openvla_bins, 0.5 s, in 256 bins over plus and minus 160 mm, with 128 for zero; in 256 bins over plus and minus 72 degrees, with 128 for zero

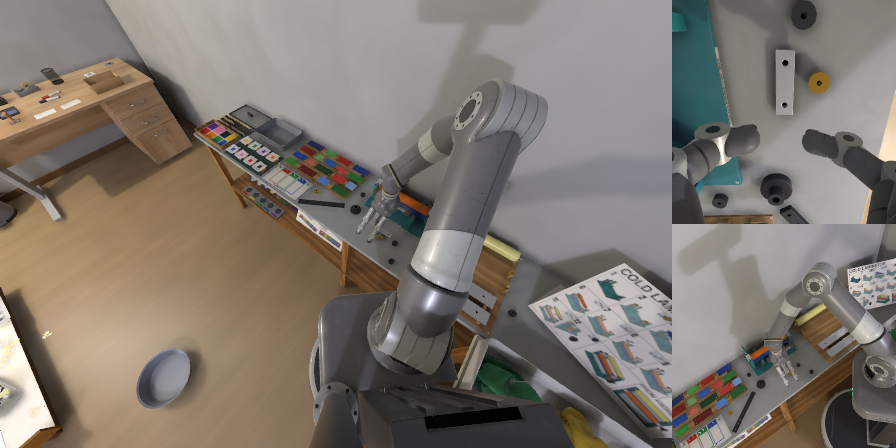R 201 -19 989, 0 54 84, -69 61 -38, 36, tips 0 -33 159, 30 122 160, 0 26 160, -30 122 160. Base. Camera 896, 0 -54 -84

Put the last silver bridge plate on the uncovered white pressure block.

128 133 135 128 126 125 54 128 132 127 128 128 128 128 129 128 128 128 128 128 128 128
